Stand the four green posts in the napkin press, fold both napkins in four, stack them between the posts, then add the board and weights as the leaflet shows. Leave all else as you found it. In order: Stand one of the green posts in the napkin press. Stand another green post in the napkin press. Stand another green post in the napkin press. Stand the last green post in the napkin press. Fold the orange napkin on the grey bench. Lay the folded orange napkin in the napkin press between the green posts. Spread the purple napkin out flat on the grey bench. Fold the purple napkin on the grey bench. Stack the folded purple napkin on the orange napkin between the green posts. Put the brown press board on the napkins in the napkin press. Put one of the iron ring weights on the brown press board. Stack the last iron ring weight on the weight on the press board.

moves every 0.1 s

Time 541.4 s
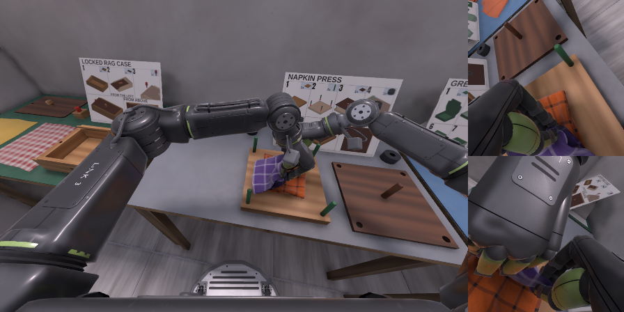C548 R546598346480598503406480528000t516536625i521551626m504551626r488547622l472549609e620561279 L541598322480598503402480508000t514466625i521450625m504451626r487453621l472451609e450551319 E500548

R526520494501500504500e511505479 L525520495501500504500m500506498
R525519495501500504500 L525518495501500503500
R524518495501500504500t501514495 L524518495501500503500t502482495i500503499m500505498
R517512496t500507497i500499499m500503499r499507501l498506501 L517512496t502489497i500498500m500498499r500493501l499494501
R508504497t500493499i500513501m500513500r499516501l498516501 L509505497t501504499i500485502m500487501r499485501l498486501
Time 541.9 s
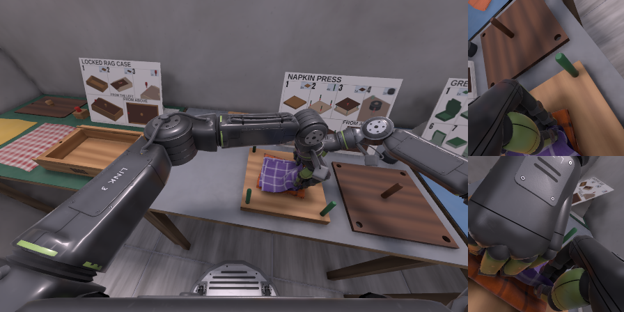C548 R557606344474596505408473528000t515537624i521552626m504553625r487550622l471552610e624563270 L553606320474597504404474508001t514465625i521449626m503450626r487450622l472448610e466553316 E500548

R504500498t500484500i500520501m500518500r499524500l499523500 L504500498t501514499i500478500m500477499r499478501l500474500
R504501498t500481501i500522500m500519500l501521499 L503500498t501517499i500478500m501480500r500479500l501480499
R505501498t500487500i500513499m500513500r501509499 L504501498i500484499m501486499r501486499
R505501498r501506499l502507499 L505501498t500505500i500493499l501495499
R505501498t500499500 L505501498
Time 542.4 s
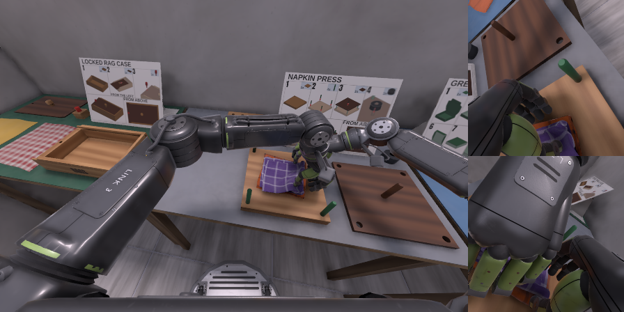C548 R560606343474596505408474528040t515519624i521574626m504574626r487572621l472576609e625563268 L556606319475597504404474507040t515481624i521425626m504427626r487426621l472424609e469553315 E500548

R505499498t500497500i500503500m500503500r500506500l501504500 L505499498t500501500i500499499m500497500r500497500l500497500
R505490498t500493500i500508500m500508500r500509500l500508500 L506491498t500507500i500493499m500492500r500492500l501494500
R506479498t500496500i500505500m500505500r500505500l500504500 L506479497t500504500i500496500m500496500r500496500l500496500
R505468497500500499500t500492500i500507500m500507500r500508500l500507500e501495499 L505468498t500508500i500492500m500492500r500492500l501494500e508478496
R503460498t500495500l500503500e501487501 L503460498500500499500e505469496
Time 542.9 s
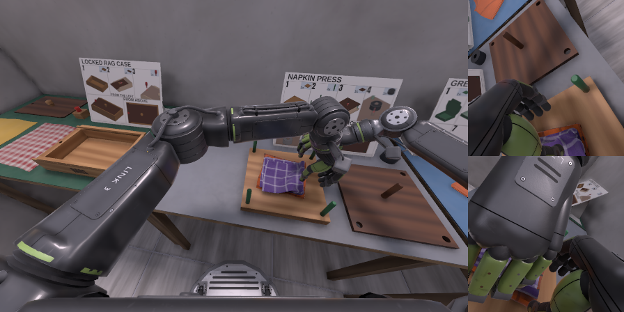C548 R563596342475597505407475528054t515512624i521582626m504582626r487582622l472585609e626561267 L559596319475597504404475507054t515487624i521418626m504419626r487418622l473417609e472548313 E500548

R498460499499500498500r500504500l500503500 L498460499500500497500l500496500e498470499
R494465500499500496500l500501500 L493465500499500496500l500497500e491472500
R492476500 L493475500499500497500e493478499
R494486500500500498500 L495486499l500499500e497485498
R498493499 L498494498500500499500
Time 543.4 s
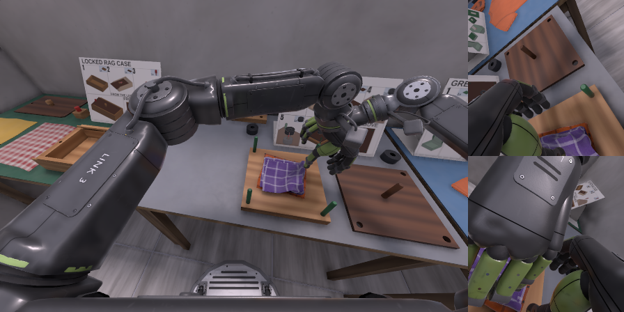C548 R562582343479598504406479528059t515510624i521584626m504584626r487585622l472587609e625556270 L558582319479598504403479508059t515490624i521416626m504416626r487415622l473413609e469536313 E500548

L499498499
hold
hold
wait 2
R498500499 L498501499
R497500499
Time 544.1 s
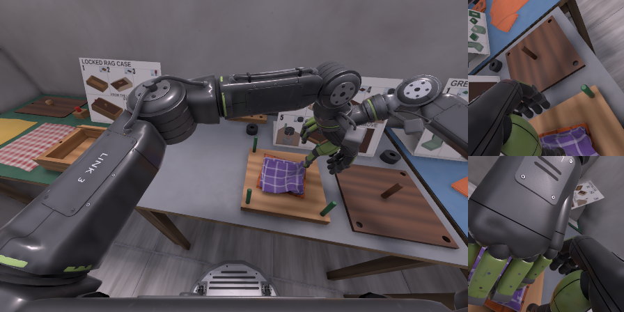C548 R562582343479598504406479528059t515510624i521584626m504584626r487585622l472587609e625555270 L557581319480598504402479507060t515490624i521416626m504416626r487415622l473413609e469535313 E500548

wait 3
Rt500499500i500502500m500501500
Rt500495501i500507501m500504500r500493499l500499500 L498500499
Rt500487501i501514501m501511501r501473489l502482500
Rt500482499i502518499m502517500r502457465l506459486
Rt500484497i502512498m502518499r502464451l507454462 L499501499
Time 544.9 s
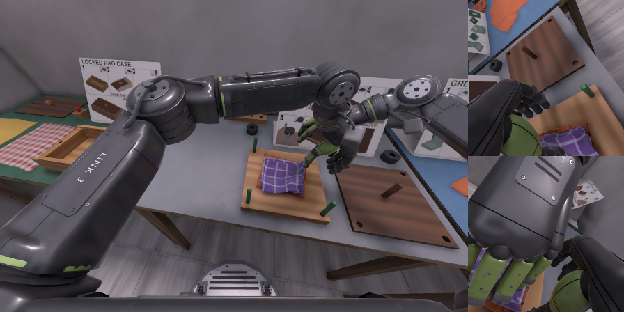C548 R561582343479598504406479528084t515497625i522598626m505594626r488557609l475567608e625555270 L557581319480598503402479507060t515490624i521416626m504416626r487415622l473413609e468535313 E500548

Rt500490498i501508498r502482460l504472453
Rr501497481
Rl500501487
Rr500500498l501500498
R504501498t500512501i500485501m500487500r500501496l500501497 L493500499500499500500
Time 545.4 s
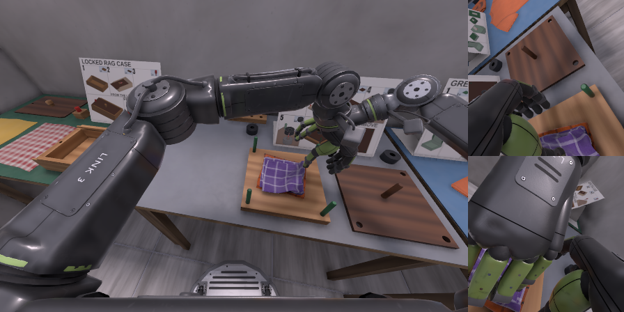C548 R561582343479598504406479528096t515488623i523606624m506606625r490539570l479538562e625555270 L557582319480598504402479507060t515490624i521416626m504416626r487415622l473413609e468535313 E500548

R511501495500501498500t500517501 L483499499500496499500
R524502489499501497500t500515501i500487500m500488500 L467498500501491498500
R538503483499501495500t500512500i500489500m500488500 L449496501501487498500
R549503480499502494500t500514500i500488500m501488500 L437495502501484497500e433486504
R553503478499502494500t500513500i500488500m501488500 L433495502501482497500
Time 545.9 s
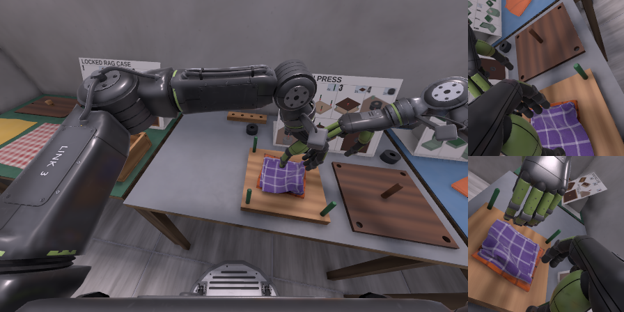C548 R578583337486599503406485530061t515509624i523584625m506586625r490540566l478539559e628554260 L537580320483598501402483489060t515490624i521416626m504416626r487415622l473413609e445532317 E500548

R554504478498502493500t500512500i500488500m500488500 L433496501501482497500
R554505478498502493500t499500500i500499500m500499500 L434496501501483497500
R551504479498502494500t500504500i500497500m500498500r500500499l500500499 L433496502501483497500
R546504481499502494500i500497500m500495500r499500500l501500500 L433496502501482498500e436497474
R536503485499502495500m500495500r500500501 L433496502501482498500e439499468
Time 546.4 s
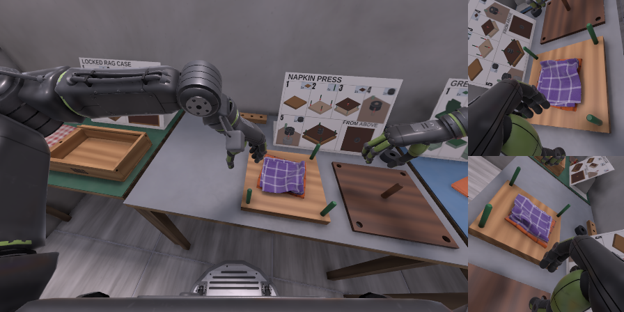C548 R604585327495600501406495534044t515518624i523576625m506578625r490540566l478539559e631550247 L506578322489599499409489461060t515490624i521416626m504416626r487415622l473413609e408530309 E500548

R523502490499501496500m500495500r500500501 L433496502501482497500e441504462
R512502495t500504500i500498500m500499500r500500499 L433496502501483497500e444507456
R504501498t500499500i501500500r500500499 L433496502501483498500e449509452
Rt499500500 L433496502501482498500e454512448
Rt500499500i500501500 L433496502501482497500e460515445
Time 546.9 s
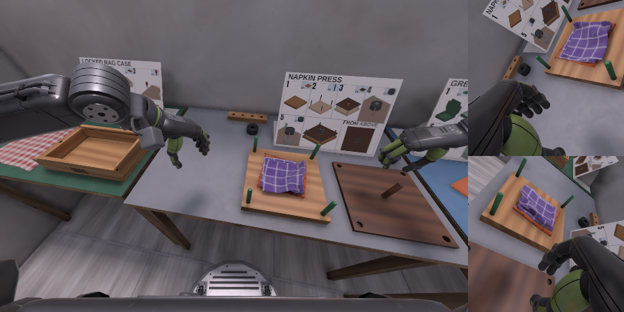C548 R614585323500600500406500535036t515521624i524572625m506573625r490540566l479539559e632550245 L467574323495600499428496430060t515490624i521416626m504416626r487415622l473413609e379535284 E500548

L436496501501483497500e467516445
L440497501501485498500
L452498501501488499500
L468498501500492499500
L483500501500495500500
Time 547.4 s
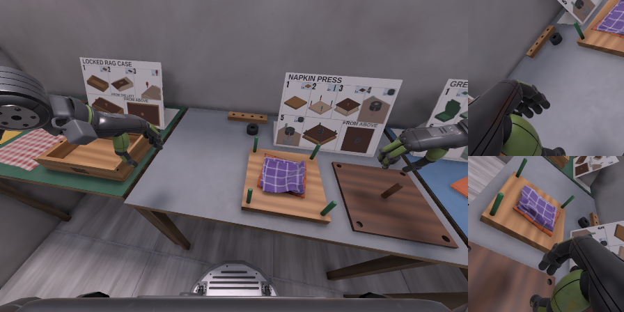C548 R614585323500600500406500535036t515521624i523572625m506573625r490540566l479539559e632550245 L440573325500600500448500415060t515490624i521416626m504416626r487415622l473413609e367543261 E500548

L493501501500498500500
hold
hold
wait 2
L500501500
R500500500 L500501501
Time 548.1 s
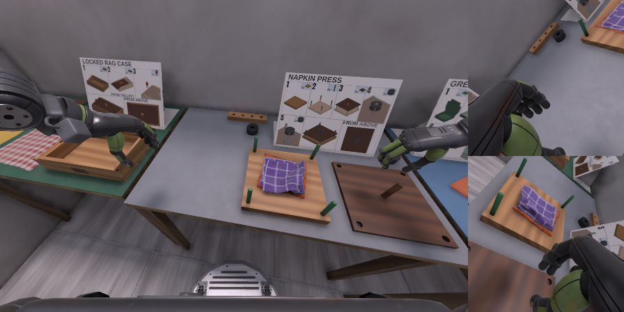C548 R614585323500600500406500535036t515521624i523572625m506573625r490540566l479539559e632550245 L438572325500600500449500414060t515490624i521416626m504416626r487415622l473413609e366543259 E500548

hold
hold
R499501500
hold
B503501495
B512502481
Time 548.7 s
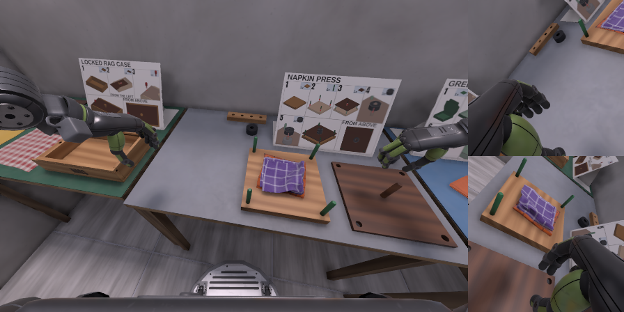C548 R614585324500600500406500535036t515521624i523572625m506573625r490540566l479539559e632550247 L439572325500600500449500414060t515490624i521416626m504416626r487415622l473413609e366543259 E500548

B524504462
B533505450
B534505449
B528504459
B516502476
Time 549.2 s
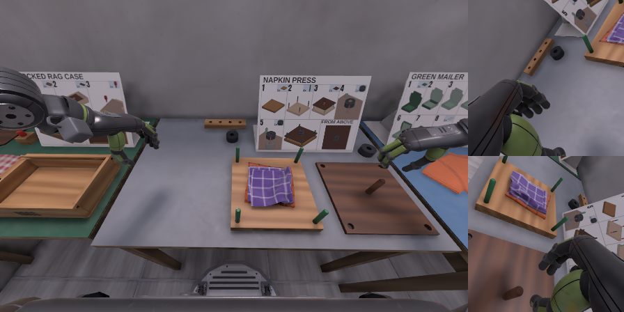C548 R614586323500600499406500535036t515521624i523572625m506573625r490540566l479539559e632550244 L439573325500600499449499414060t515490624i521416626m504416626r487415622l473413609e367543256 E500548

hold
hold
L500500496
hold
hold
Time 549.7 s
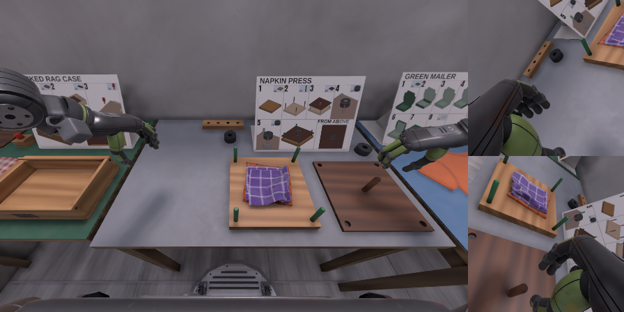C548 R614585324500600500406500535036t515521624i523572625m506573625r490540566l479539559e632550246 L439572325500600500449500414060t515490624i521416626m504416626r487415622l473413609e366543260 E500548

hold
hold
hold
R499503499
R499517499
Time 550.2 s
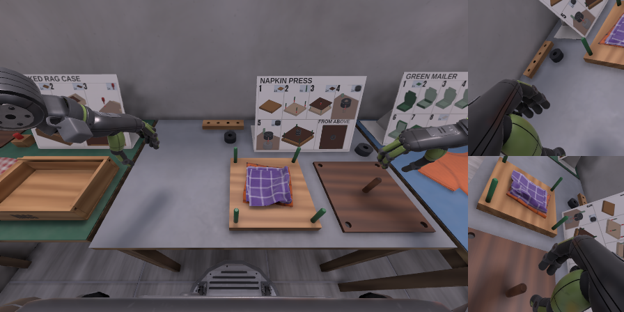C548 R614586324500600500406500535036t515521624i523572625m506573625r490540566l479539559e632550246 L439573325500600500449500414060t515490624i521416626m504416626r487415622l473413609e366543260 E500548

R499529499
R499523499
hold
hold
hold
hold
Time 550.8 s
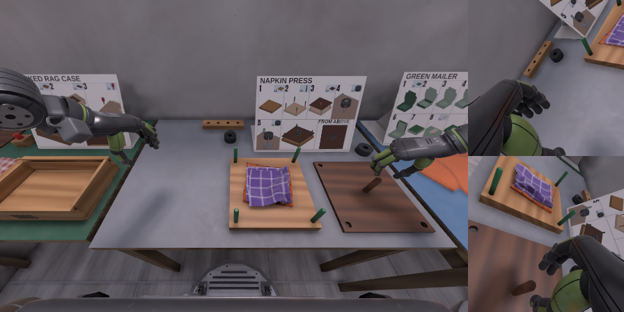C548 R614594323500600500406500535036t515521624i523572625m506573625r490540566l479539559e632550244 L439573325500600500449500414060t515490624i521416626m504416626r487415622l473413609e366543260 E500548

R499510499
R498520497
R498524497
R498524498t500506500i500494500m500494500
R499522500t500512500i500488500m500488500
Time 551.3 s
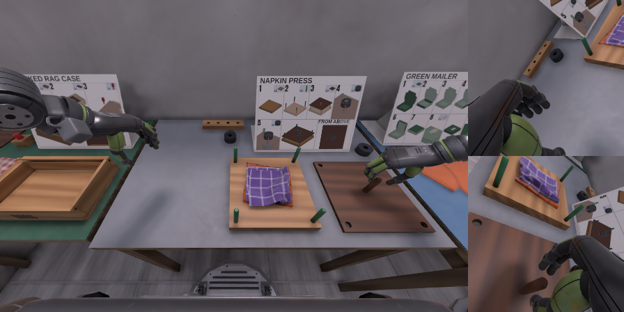C548 R613603322500600500406500535034t515522624i523571625m506572625r490540566l479539559e632550243 L439573325500600500449500414060t515490624i521416626m504416626r487415622l473413609e366543260 E500548

R499519500t500512500i500488500m500488500
R499511500t500511500i500491500m500489500
Rt500505499i500497499m500498499
Rt501510496i499496498m500496497r500500498l500500498
Rt501516494i499494497m499493496r500500497
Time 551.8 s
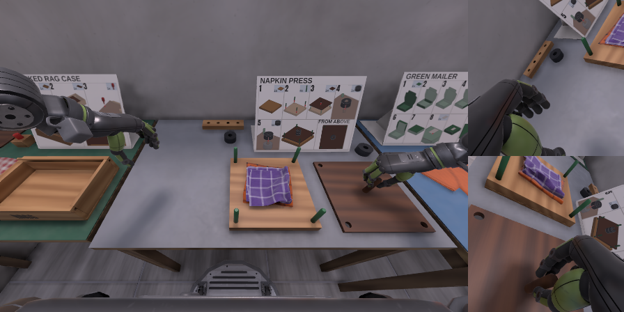C548 R613608322500600500406500535012t515533624i523559625m507561625r490540565l479539559e632551244 L439573325500600500449500414060t515490624i521416626m504416626r487415622l473413609e367543260 E500548

Rl500500497
Rt501511497i499495499r500500497
R499500500r500500497l501501498
Rt501511496l501501498
Rt501512496m500494498r500500497l500501498
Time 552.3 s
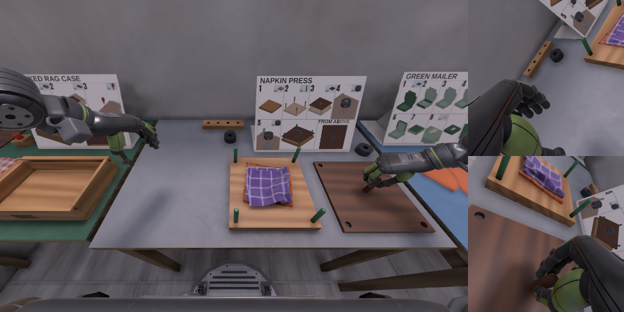C548 R613608322500600500406500535010t515534624i523557625m506561625r490540561l479540555e632551244 L439573325500600500449500414060t515490624i521416626m504416626r487415622l473413609e366543260 E500548

hold
Rr500501497l500500498
hold
Rr500501498l500501498
hold
hold
R499500501r500501499l500500499
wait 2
